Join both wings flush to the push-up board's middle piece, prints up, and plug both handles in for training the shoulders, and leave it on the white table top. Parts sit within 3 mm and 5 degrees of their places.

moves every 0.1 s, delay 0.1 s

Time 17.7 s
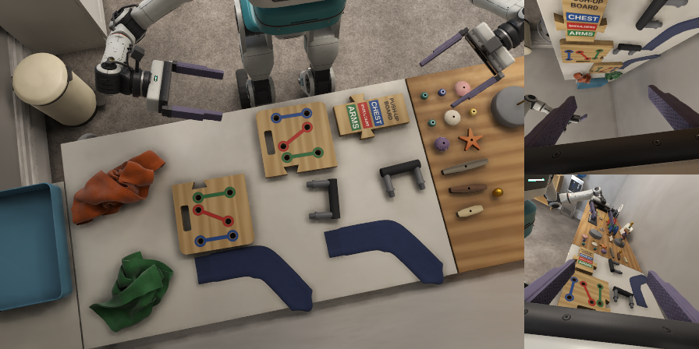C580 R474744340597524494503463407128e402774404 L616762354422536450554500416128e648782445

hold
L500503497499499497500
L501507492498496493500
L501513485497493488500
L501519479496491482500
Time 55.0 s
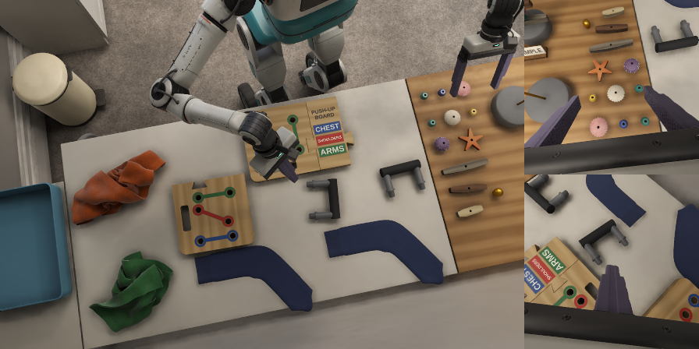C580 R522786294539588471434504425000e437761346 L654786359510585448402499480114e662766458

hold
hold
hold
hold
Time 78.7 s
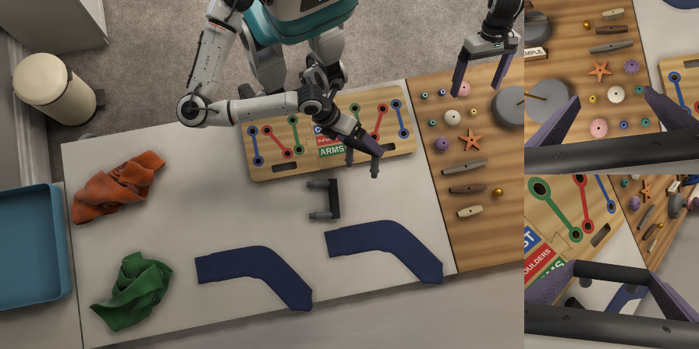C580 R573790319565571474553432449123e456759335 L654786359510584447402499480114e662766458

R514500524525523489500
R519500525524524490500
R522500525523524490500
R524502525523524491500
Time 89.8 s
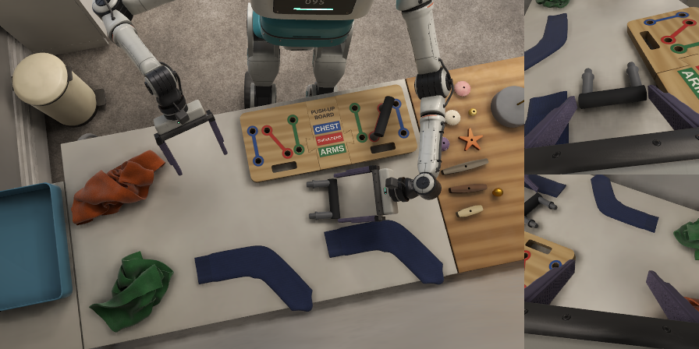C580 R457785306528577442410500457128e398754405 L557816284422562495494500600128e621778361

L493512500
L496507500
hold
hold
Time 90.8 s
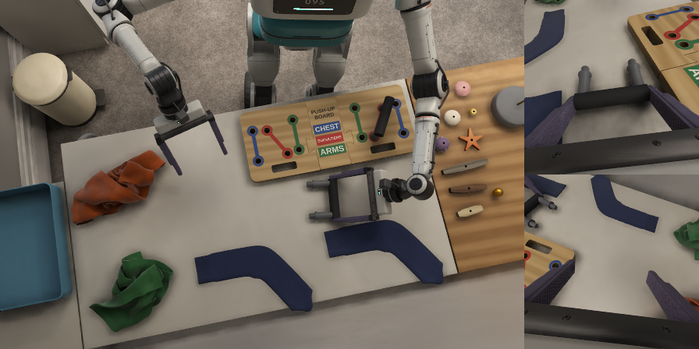C580 R457785306528577442410500457128e398754405 L554821284422562495494500600123e619779361

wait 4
L501499499
hold
hold
hold
L500488500
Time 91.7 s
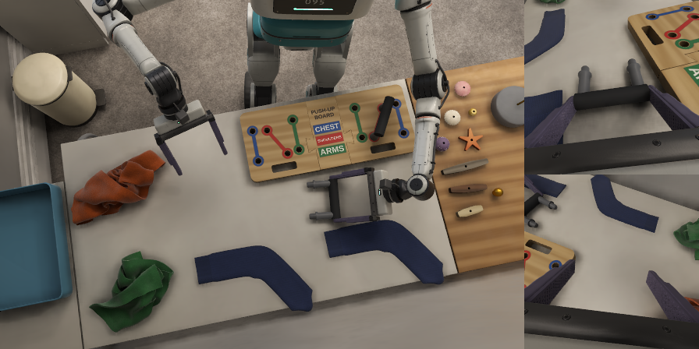C580 R457785306528577442410500457128e398754405 L555821284422562495494500600123e619779361

L500477500
L500469500
L498466502499501500500
L495465505492504499500
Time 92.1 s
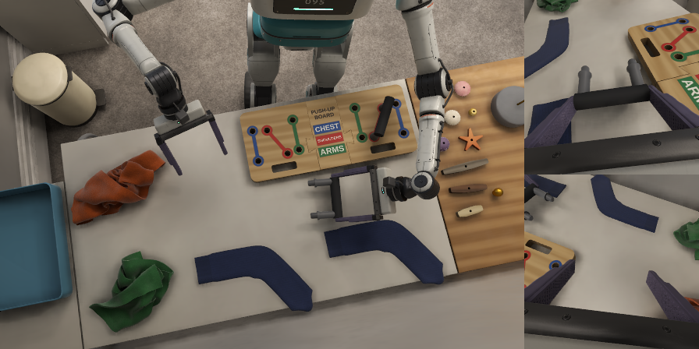C580 R457785306528577442410500457128e398754405 L554810284422562495494500600123e620777361

L490467510484508497500
L485473515478513496500
L482480518473517494500
L479486520471518492500
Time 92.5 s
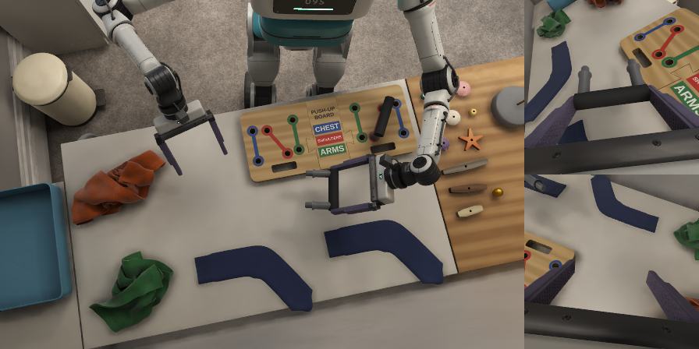C580 R457785306528577442410500457128e398754405 L549797289425565489509527596123e625777363

L479490520471519491500
L480492520472520491500
L480493520473520490500
L480494520473520489500
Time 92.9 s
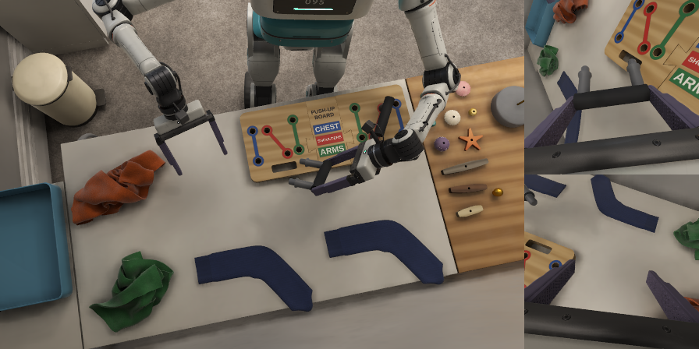C580 R457785306528577442410500457128e398754405 L540793298430569480541561567123e627779366

L480494520474520488500
L480496520475520487500
L480497521475521487500
L480497521476522486500
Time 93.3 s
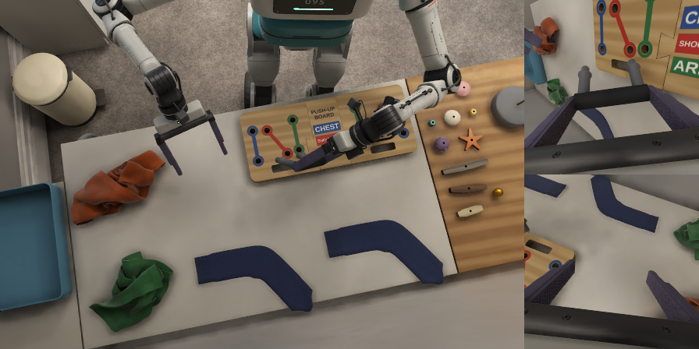C580 R457785306528577442410500457128e398754405 L531791307437572472569569522123e628778365

L480498521477522485500
L480499521478522485500
L480500521479523484500
L480501521480523483500
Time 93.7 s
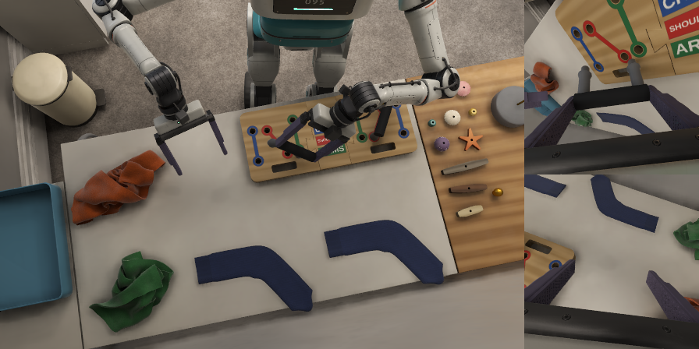C580 R457785306528577442410500457128e398754405 L522790316444575466583549473123e624774361

L479502521481523483500
L481504520483523483500
L483506518485521484500
L487508514489516489500
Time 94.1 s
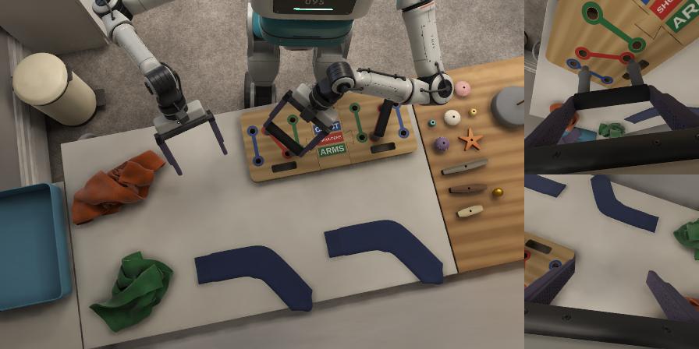C580 R457785306528577442410500457128e398754405 L513792325452579462575514435123e616768353

L492510509493510493500
L497507505497505497500
hold
L500500500500500500500
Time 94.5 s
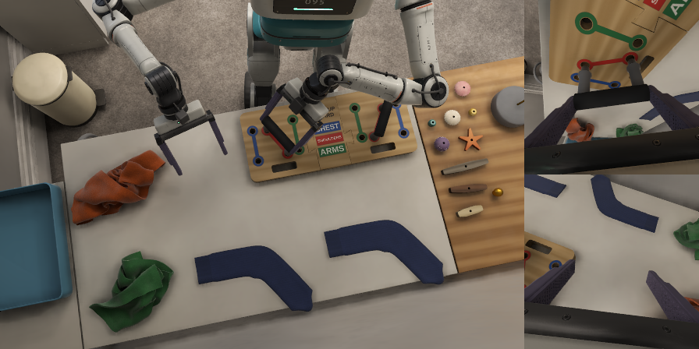C580 R457785306528577442410500457128e398754405 L510795329455580461566500425123e612766351

hold
hold
L500504500
L499508500
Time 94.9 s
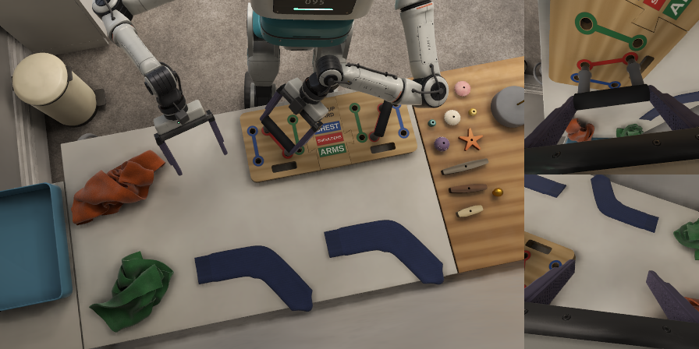C580 R457785306528577442410500457128e398754405 L510795328455580460566500425123e612766351

L499510500
L500510500
L500511500
L501515500
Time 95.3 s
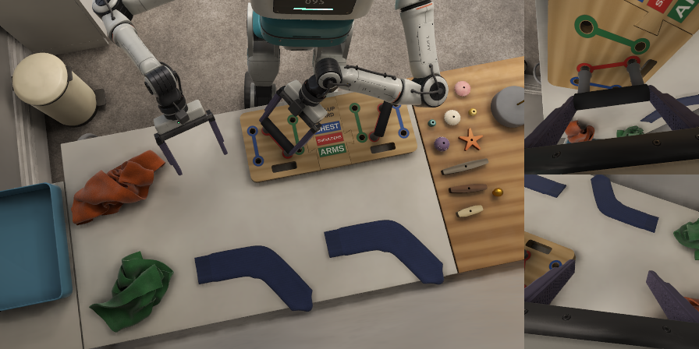C580 R457785306528576442410500457128e398753405 L510799328454580461566500425123e612768352

L500518500
L500518500
L501514500
hold
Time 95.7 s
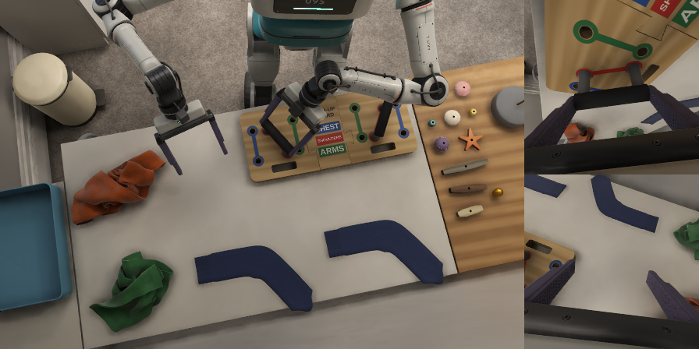C580 R457785306528576442410500457128e398753405 L510803329453579460566500425123e613770354

hold
L500506500500500499500
L500502500
L500499499
L500497499
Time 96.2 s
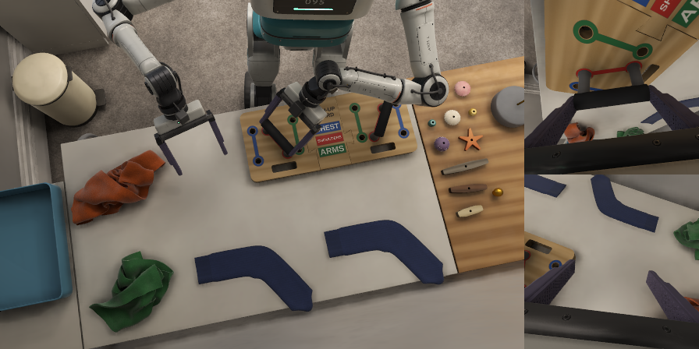C580 R457785306528577442410500457128e398754405 L510803329453579460566500425123e614770354

hold
L500497500
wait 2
L500498500500500501510
hold
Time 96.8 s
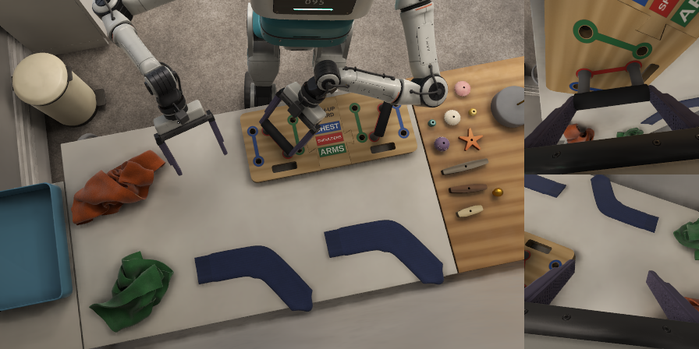C580 R457785306528577442410500457128e398754405 L510802328455579460566499425123e613769353

hold
hold
hold
L500501501500500500500
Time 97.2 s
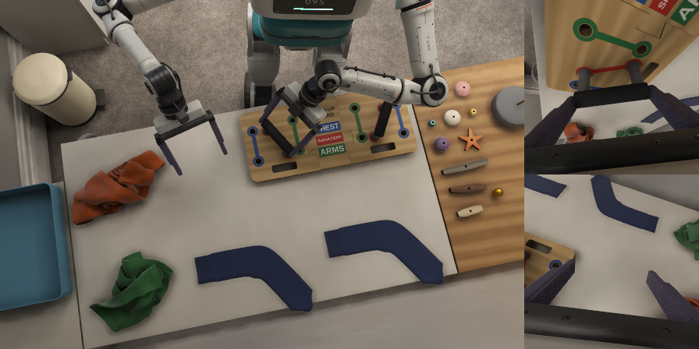C580 R457785306528576442410500457128e398753405 L510802328454579459566500425128e613769353

hold
hold
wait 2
L505491504
L510480508
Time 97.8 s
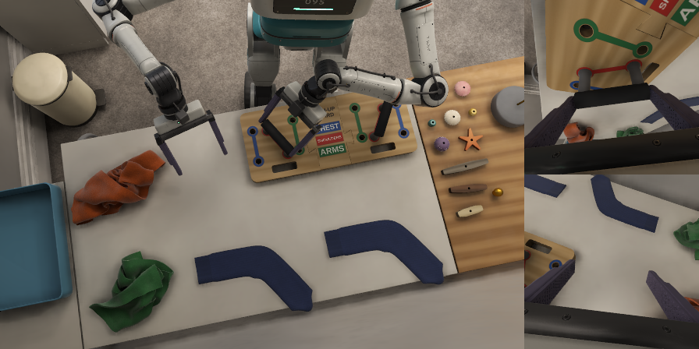C580 R457785306528577442410500457128e398754405 L510802328454579459566500425128e613769353

L513473511
L514471512
L513472511e504489497
L511477510
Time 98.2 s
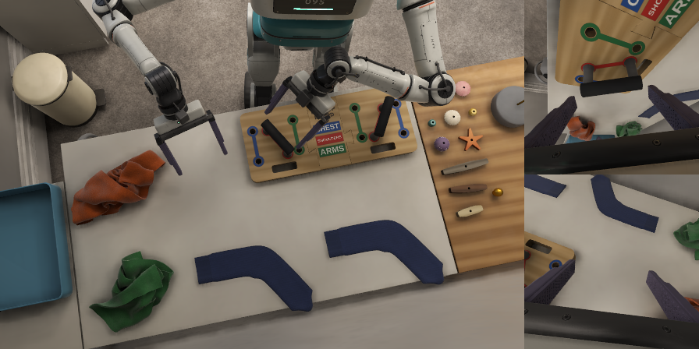C580 R457785306528576442410500457128e398753405 L515791333454579459566500425128e616764352

L506487506
hold
hold
hold
